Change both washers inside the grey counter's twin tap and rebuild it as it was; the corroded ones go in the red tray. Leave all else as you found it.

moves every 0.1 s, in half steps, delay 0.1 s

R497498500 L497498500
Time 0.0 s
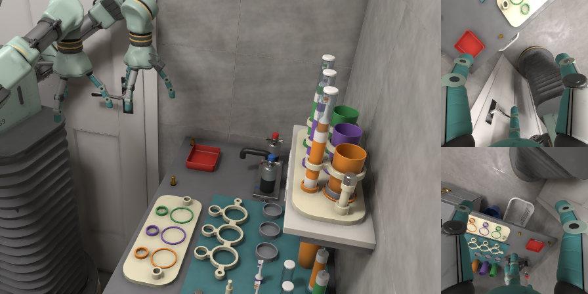C533 R415631502500600500533500595142t500418647i571541647m429541647e387595442 L455631523500600500467500405142t500582647i571459647m429459647e427583587

R497492500 L497492500
R497480500e500484500 L497480500e502486493
R497462500e500466500 L496462501e501468494
R497442502e500448503 L496442501e501450494
R497430502e500438503 L496430501e500440493
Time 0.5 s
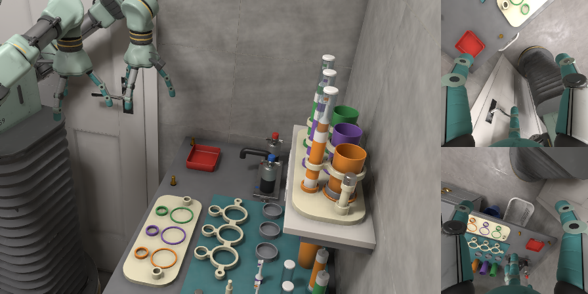C533 R415629502500600500533500595142t500418647i571541647m429541647e386593442 L455629523500600500467500405142t500582647i571459647m429459647e427582587

R497430502e500436503 L497430502e500440493
R497434500e500438500 L498434501e500442493
R497440500e502444499 L498440501e502444493
R497444500e503448498 L497444500e504446495
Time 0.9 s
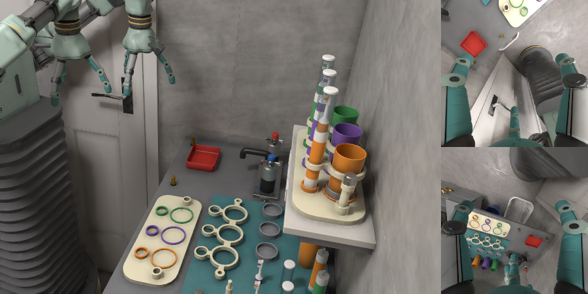C533 R415619502500600500533500594142t500418647i571541647m429541647e386583443 L455619523500600500467500405142t500582647i571459647m429459647e426572587

R497456500e506456495 L497454500e509452499
R497472500
hold
R498496501
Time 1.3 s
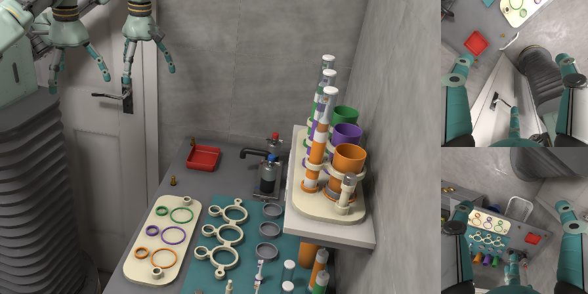C533 R415611502500600500533500595142t500418647i571541647m429541647e387576442 L455611523500600500468500405142t500582647i571459647m429459647e427564587

hold
hold
hold
R494496499 L493496500t500499500i499501500m501501500
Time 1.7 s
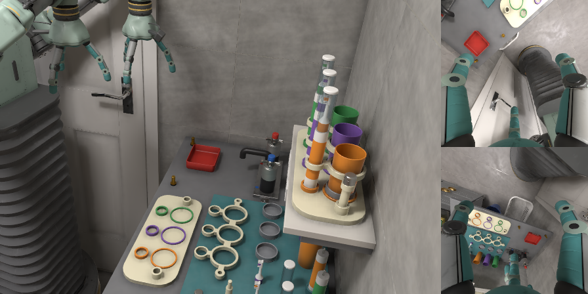C533 R415611502500600500533500595142t500418647i571541647m429541647e387575442 L455611523500600500467500405142t500582647i571459647m429459647e427563587

R489496488 L481502494500494500500t500491500i492505500m508505500
R481496474 L468508486500488500500t500488500i490506500m510506500
R471496450 L449516478500480500500t500489500i490506500m510506500
R458498429 L433522470500476500500t500492500i491505500m509505500
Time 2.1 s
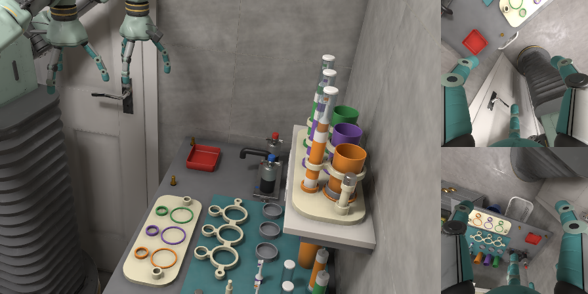C533 R415611501500600500533500595142t500418647i571541647m429541647e386575441 L454612523500600500469500405132t500574647i564463647m436463647e427563587

R448498409 L424526464500472500500t500494500i490505500m510505500
R441498399 L421526463500472500500t500495500i490505500m510505500
R441498399 L428524466500474500500t500495500i490505500m510505500
R446498406 L438520473500478500500t500493500i490506500m510506500
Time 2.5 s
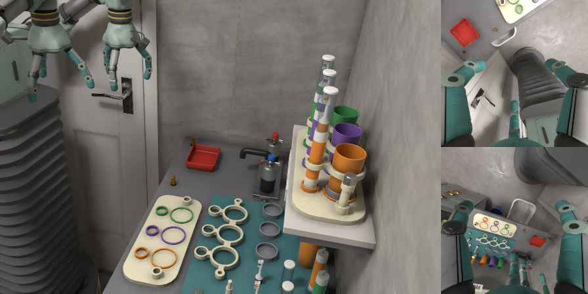C533 R407611486500600500533500594142t500418647i571541647m429541647e378577430 L442616517500600500484500401107t500564647i552470647m448470647e428564586

R456498423 L458512483500484500500t500492500i490506500m510506500
R465496442 L478506494t500492500i490506500m510506500
R478496467 Lt500492500i490506500m510506500
Lt500492500i490506500m510506500
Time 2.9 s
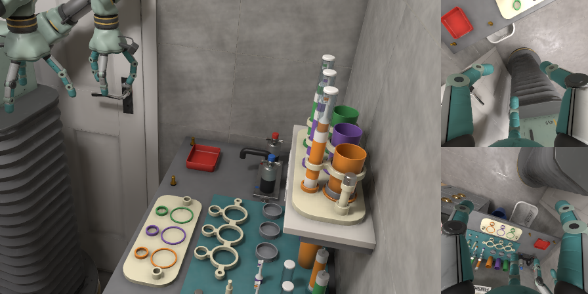C533 R401611474500600501533499595142t500418647i571541647m429541647e367578420 L436619513500600500493500400083t500555647i540476647m460476647e428565584

R496498498 Lt500491500i490506500m510506500
Lt500490500i489506500m511506500
Lt500488500i489507500m511507500
Lt500488500i495503500m505503500
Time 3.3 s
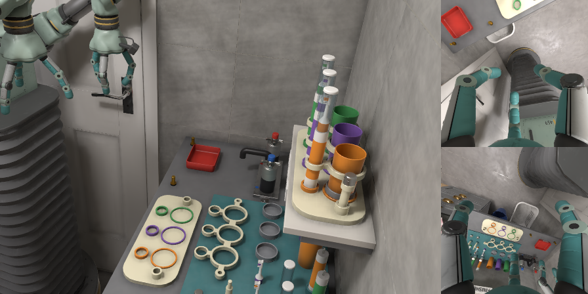C533 R400611473500600500533500595142t500418647i571541647m429541647e364578418 L436619514500600500493500400061t500546647i530482647m470482647e428565584

Lt500487500i495503500m505503500
Lt500487500
R498496504 L495496504t500495498i492505497m508505497
R496494505 L496494505t500497500i498501500m502501500
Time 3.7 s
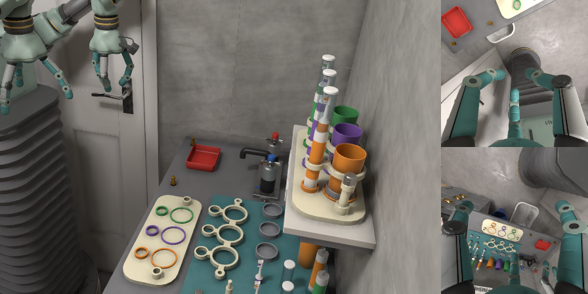C533 R400611472500600500533500595142t500418647i571541647m429541647e365578418 L436619514500600500493500400038t500529647i523487647m477487647e428565584

Lt500493498i492505497m508505497
Lt500482493i482510490m518510490
Lt500499500i501499500m499499500
L497498502t500504502i507496503m493496503
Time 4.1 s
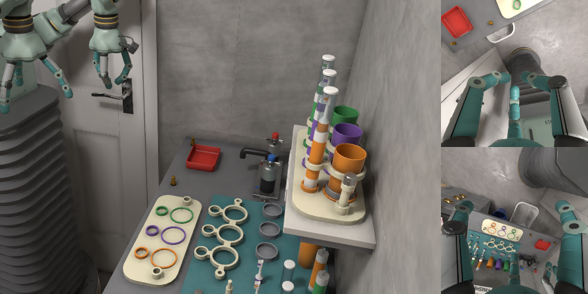C533 R400611473500600500533500595142t500418647i571541647m429541647e365578418 L436618514500600500493500400012t500517643i510494641m490494642e428565584

hold
hold
B501499500
B505496500
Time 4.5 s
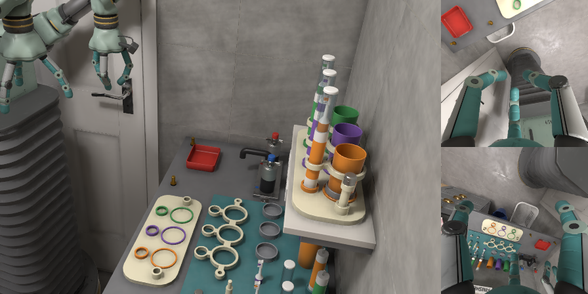C533 R400611473500600500533500595142t500418647i571541647m429541647e365578418 L436618514500600500493500400033t500525646i521488647m479488647e428565584

B511491499
B518485499
B524480499
B531475498
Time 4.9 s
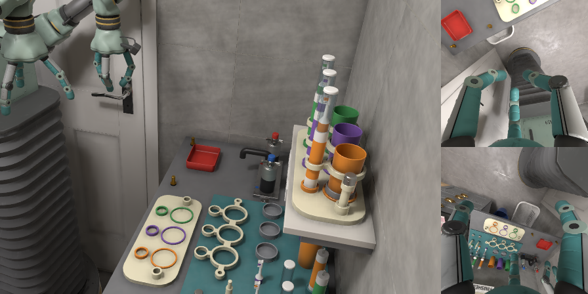C533 R402610469500600500533500594142t500418647i571541647m429541647e367578414 L438618510500600500493500400033t500525647i521488647m479488647e431565580

B537470498
B542465497
B545462498
B549459497
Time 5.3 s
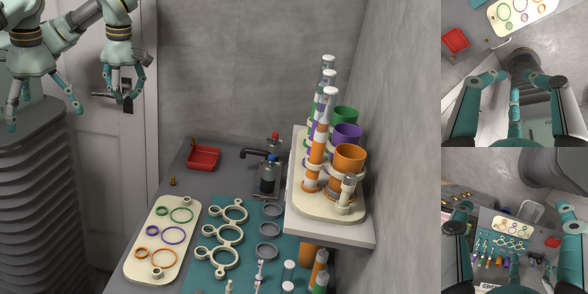C533 R413611451500600500533500594142t500418647i571541647m429541647e376578399 L449619492500600500492500400033t500525647i521488647m479488647e440565564

B553456497
B556454497
B557453497
B558452497
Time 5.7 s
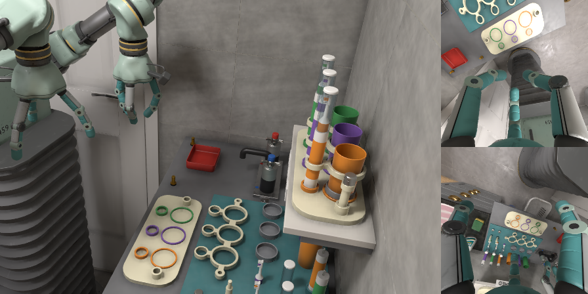C533 R426611427500600500534500594142t500418647i571541647m429541647e388578376 L462618467500600500491500400033t500525647i521488647m479488647e454565540

B559451496
B559451496
B557453496
B555455497
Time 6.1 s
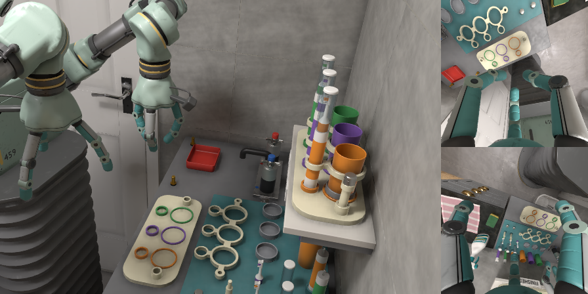C533 R440611400500600500535500594142t500418647i571541647m429541647e402578349 L477618440500600500490500400033t500525647i521488647m479488647e470565513

B552457497
B549460498
B544463498
B539467498
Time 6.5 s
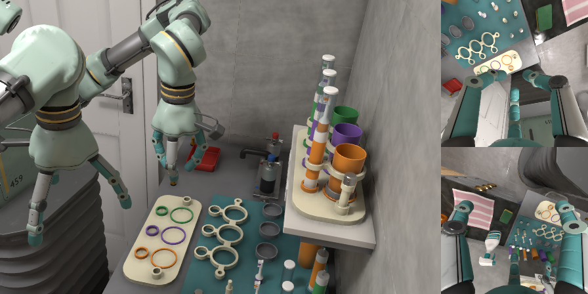C533 R453611376500600500536500593142t500418647i571541647m429541647e415578326 L490619416500600501490500401033t500525647i521488647m479488647e484565489

B534471498
B529476498
B523481498
B516487499
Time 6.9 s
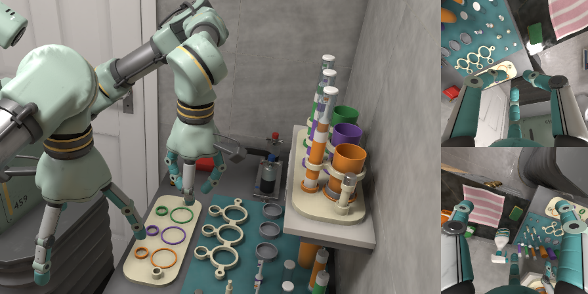C533 R461611361500600500536500593142t500418647i571541647m429541647e423578310 L498618400500600501489501401033t500525647i521488647m479488647e493564473

B510493500
hold
hold
hold
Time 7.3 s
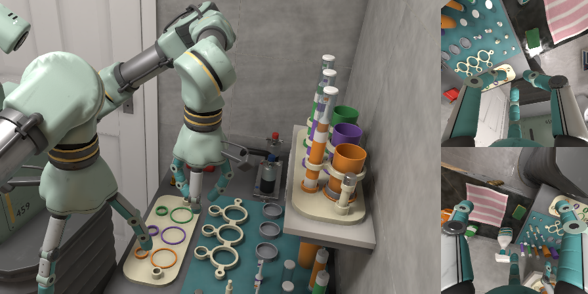C533 R463611357500600500536500593142t500418647i571541647m429541647e426577304 L501618397500600500489500401033t500525647i521488647m479488647e496564468

hold
hold
hold
hold
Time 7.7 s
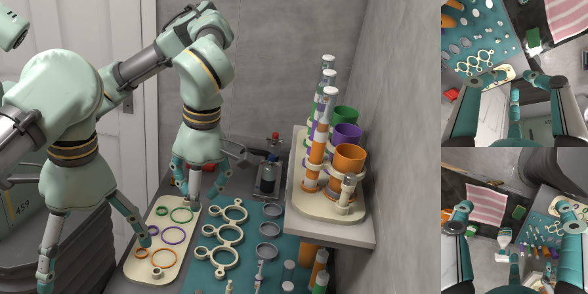C533 R463611358500600500536500593142t500418647i571541647m429541647e426578304 L501618397500600500489500401033t500525647i521488647m479488647e496565467

hold
hold
L501504522500494500500
L505512541500488500500
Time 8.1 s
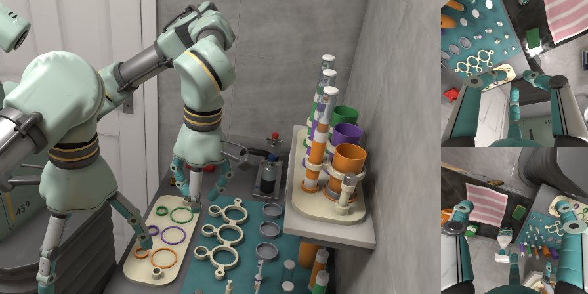C533 R463611357500600500536500593142t500418647i571541647m429541647e426578304 L501618397500600500489500401033t500525647i521488647m479488647e496565467

L513524572500478500500
L519534600500470500500
L522542622500464500500
L522548635500460500500
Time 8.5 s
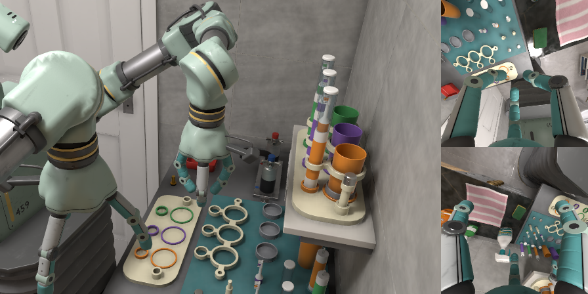C533 R463611357500600500536500593142t500418647i571541647m429541647e426578304 L503622407500600500500500400033t500525647i521488647m479488647e498566475

R498498504 L523548639500458500500
L523550639500458500500
L523550637500458500500
L523550637500458500500
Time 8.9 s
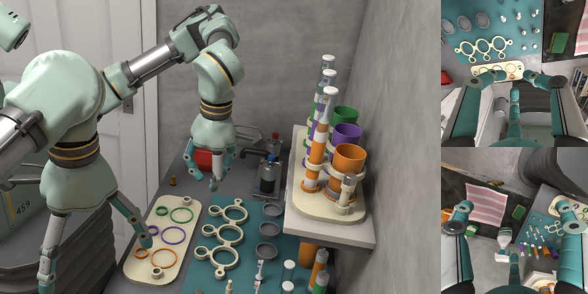C533 R463611358500600500536500593142t500418647i571541647m429541647e426578304 L507630428500600500522500403033t500525647i521488647m479488647e499573496

L523550637500458500500
L522548638500458500500
L522548638502456499500
L523548637502456499500
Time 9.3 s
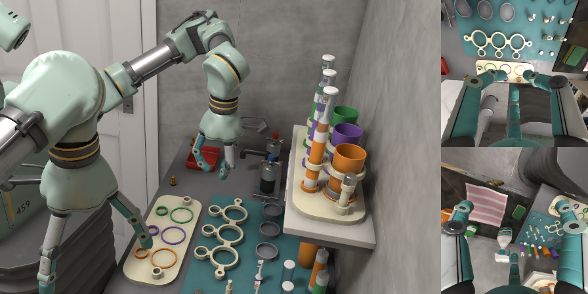C533 R463611358500600500536500593142t500418647i571541647m429541647e426578304 L511638449500600499544499410033t500525647i521488647m479488647e495581516

L526548637502456499500
L528548636500458500500
L534548634500458500500
L541546631500458500500e447558576
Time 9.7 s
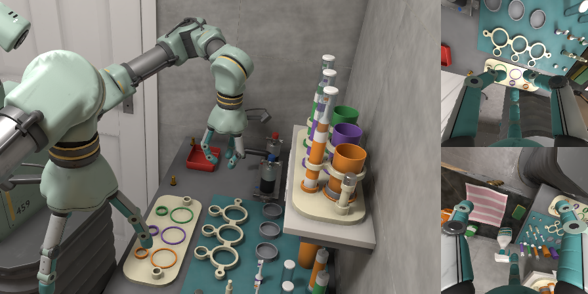C533 R463611358500600500536500593142t500418647i571541647m429541647e426578304 L515646471500600499563499423033t500525647i521488647m479488647e488591533

L552544628503464500500e455546557
L564542624503472500500
L573540617503480500500
L584538612502486499500
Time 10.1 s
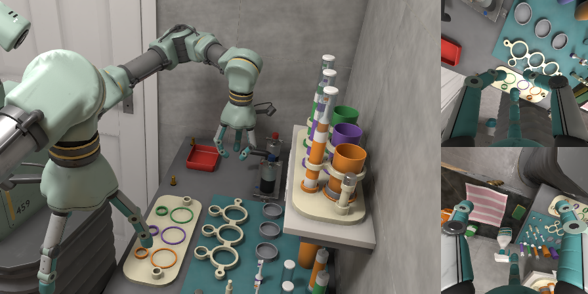C533 R463611358500600500536500593142t500418647i571541647m429541647e426578304 L523653490500600499577500436033t500525647i521488647m479488647e479599544

L591534607502488499500
L597532602502490499500
L598530600502490499500
L594528592502492499500
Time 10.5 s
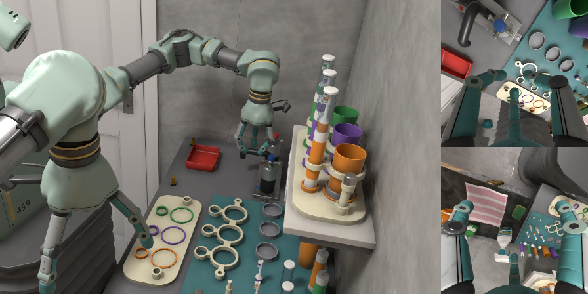C533 R463611358500600500536500593142t500418647i571541647m429541647e426578304 L537659507499600499581500441033t500525647i521488647m479488647e478603546

L578524577500492497500
L560516558
L536508536500496497500
hold
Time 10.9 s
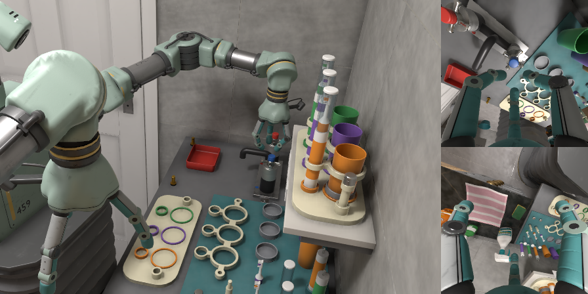C533 R464611358500600500536500593142t500418647i571541647m429541647e426578304 L550663519499600499583500444033t500525647i521488647m479488647e482604543

hold
hold
hold
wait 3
L496496495
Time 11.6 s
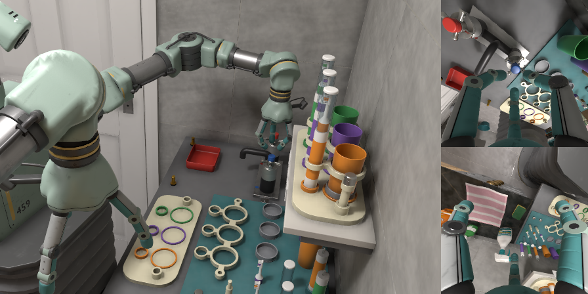C533 R463611358500600500536500593142t500418647i571541647m429541647e426578304 L552664521500600500583500445033t500525647i521488647m479488647e484604542

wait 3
L496496498
hold
hold
L497524500
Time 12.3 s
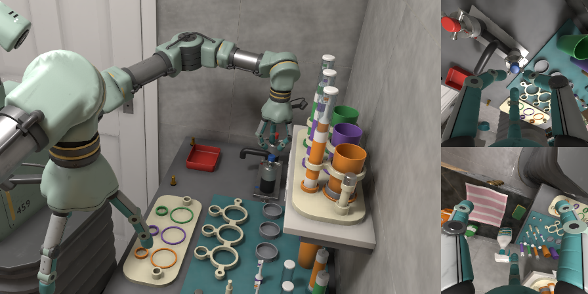C533 R463611358500600500536500593142t500418647i571541647m429541647e426578304 L552664520500600500583500445033t500525647i521488647m479488647e484604542

L501548502
L501566502
L502560503
L501540502
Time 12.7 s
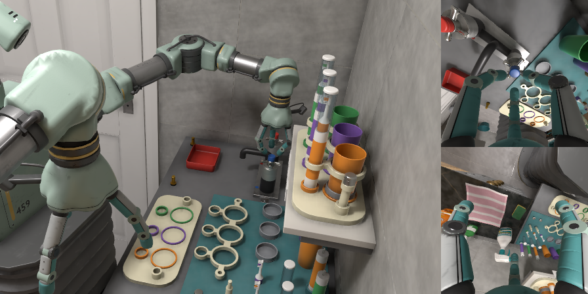C533 R463611358500600500536500593142t500418647i571541647m429541647e426578304 L552669520500600500583500445033t500525647i521488647m479488647e484606542

hold
hold
L496498498t500496500i496502500m504502500
Lt500495500i496503500m504503500
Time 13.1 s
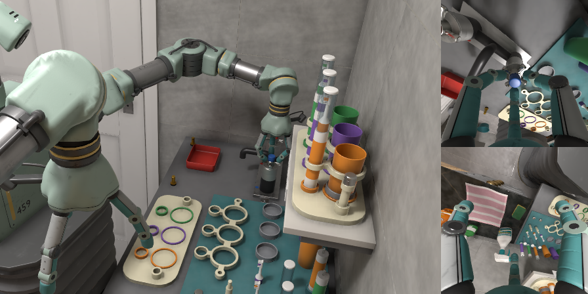C533 R464611358500600500536500593142t500418647i571541647m429541647e426578304 L552675521500600500583500445033t500525647i521488647m479488647e485608542

L496498498t500495500i495503500m505503500
L497498500t500495500i495503500m505503500
Lt500495500i495503500m505503500
Lt500495500i495503500m505503500
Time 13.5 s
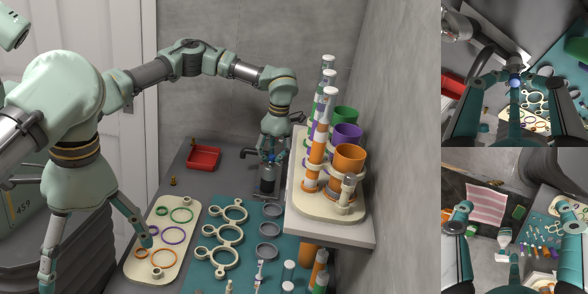C533 R463611358500600500536500593142t500418647i571541647m429541647e426578304 L552675521500600500583500445022t500520647i516491647m484491647e485608542

Lt500499499i498501499m502501499
Lt500490495i487507492m513507492
Lt500481489i476514483m524514483
Lt500475485i470517476m530517476
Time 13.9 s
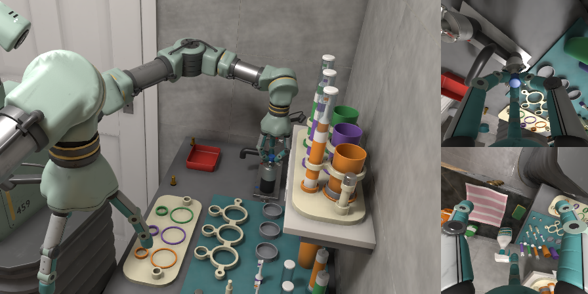C533 R463611358500600500536500593142t500418647i571541647m429541647e426578304 L552675521500600500583500445016t500517646i513492646m486492646e485608542

Li471517478m529517478
hold
Li473517479
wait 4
L496490498
L496488498
hold
hold
hold
L496484498
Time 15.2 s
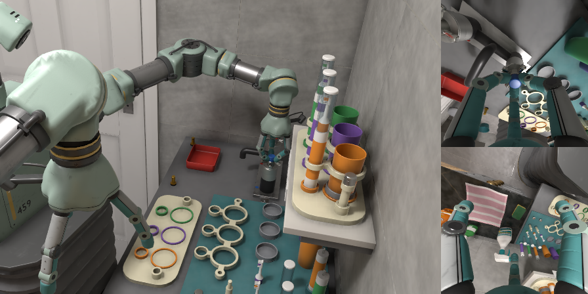C533 R464611358500600500536500593142t500418647i571541647m429541647e426578304 L552675521500600500583500445014t500516646i512492645m488492646e485608542

L496478498i473518479m527518478
L496472498
L497478500
L497486500
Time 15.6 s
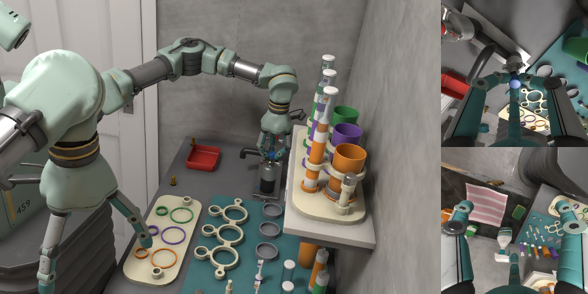C533 R463611358500600500536500593142t500418647i571541647m429541647e426578304 L552672520500600500583499445014t500516645i512492645m488493645e484607542

hold
hold
hold
hold
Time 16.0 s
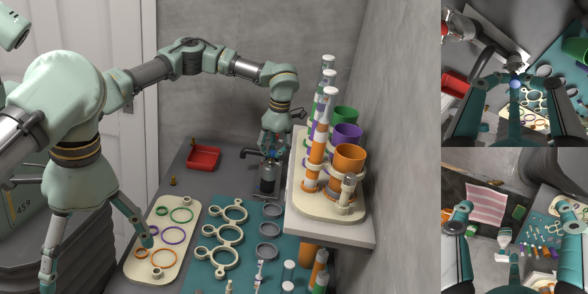C533 R464611358500600500536500593142t500418647i571541647m429541647e426578304 L553672521500600500583500445014t500516646i512492645m488493645e485607542

hold
hold
hold
L497500500
hold
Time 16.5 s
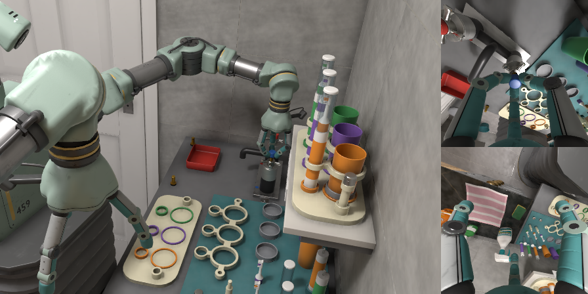C533 R463611358500600500536500593142t500418647i571541647m429541647e426578304 L552672521500600500583500445014t500516645i512492645m488493645e485607542

hold
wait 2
L496486498t500479488i476518482m524517481
L498472497t500482490i480516485m520516485
L508456494t500484492i483514488m518514488
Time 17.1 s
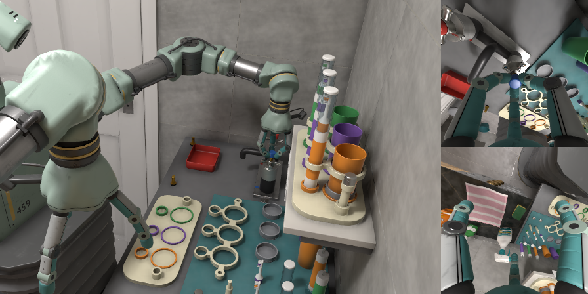C533 R463611358500600500536500593142t500418647i571541647m429541647e426578304 L552672521500600500583500445014t500516646i512493645m488493645e485607542

L522452486t500485493i485512490m516512490
L554472473t500486494i486511491m514511491
L579504459t500487494i487510492m513510492
L587554456i488509493m512510492
